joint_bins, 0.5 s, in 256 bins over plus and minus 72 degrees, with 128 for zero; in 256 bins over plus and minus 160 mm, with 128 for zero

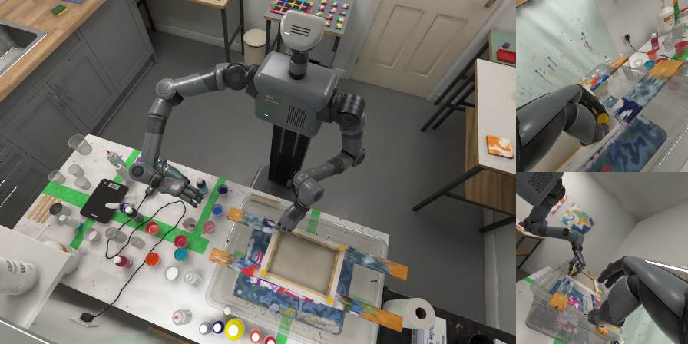R joints 41 70 -59 77 -15 72 72, 537 -203 367, 1 63 -77, 1 77 63, 55, tips 17 11 124, 27 82 125, 6 83 125, -16 82 121. L joints -10 22 -23 133 8 -72 23, 462 148 254, 7 -13 -99, -98 18 -9, 0, tips 16 -38 122, 25 -61 125, 6 -45 122, -14 -43 57. Torso joints 802. Base. Camera 804 178 1365, -42 -18 -89, -41 91 1

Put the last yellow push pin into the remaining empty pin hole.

129 127 128 127 128 128 128 145 128 128 128 128 128 128 128 128 128 128 128 128 128 128 128 126 128 130 128 0 127 128 128 128 125 130 128 132 124 128 128 128 128 128 128 128
